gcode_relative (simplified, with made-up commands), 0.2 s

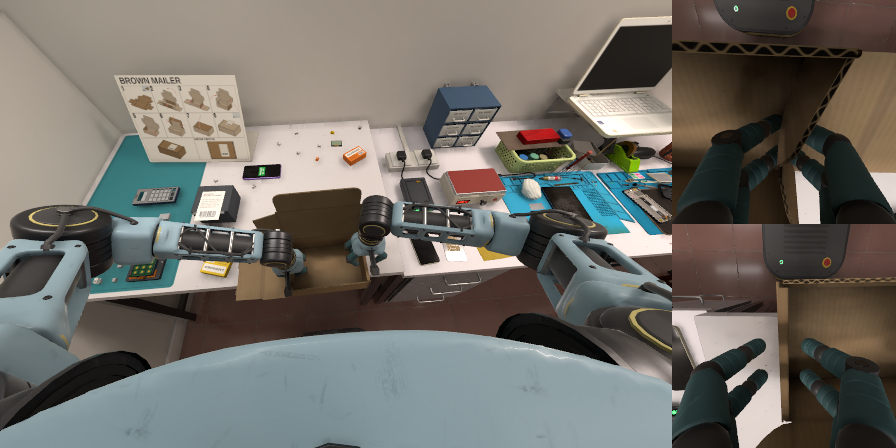R 352 -107 872, 0 0 -100, -2 100 0, 34, tips 19 -26 131, 19 25 131, -19 25 131, -19 -26 131. L 352 106 821, 15 0 -99, -6 100 -1, 0, tips 18 6 131, 19 -8 131, -19 -6 130, -19 9 131. Base. Camera 117 -6 1485, 50 -4 -87, -8 -100 0

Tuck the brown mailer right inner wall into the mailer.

T1 G91 G1 X3.8 Y-11.8 Z14.6 A0.0 B0.0 C0.0 S34.0
